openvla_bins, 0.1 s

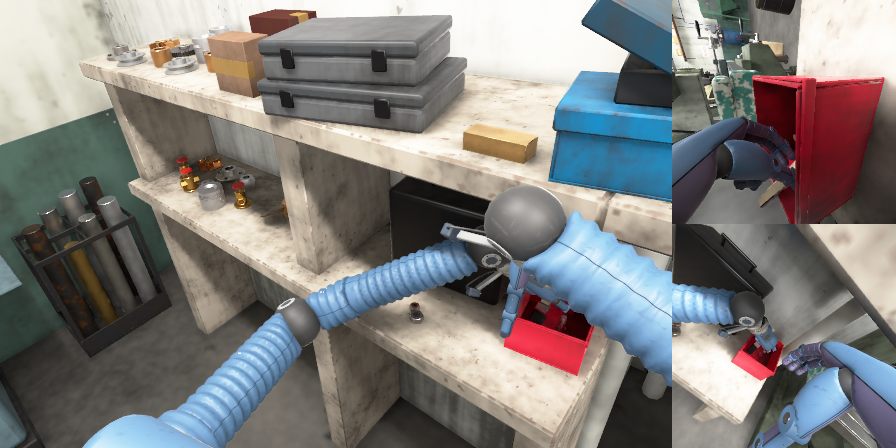R 297 125 700, 10 83 55, 71 -45 54, 116, tips 15 -27 139, 23 111 142, 6 111 142, -11 111 137. L 477 156 1015, 54 26 80, -68 -44 59, 33, tips 15 -17 144, 23 -65 142, 6 -66 142, -9 -32 66. Camera 816, -10 -83 -55

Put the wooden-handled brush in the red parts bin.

128 128 128 128 128 128 255 128 128 128 128 128 128 128 128 128 128 128 128 125 126 123 128 128 128 71 128 128 128 128 128 128 128 128 128 128 128 128
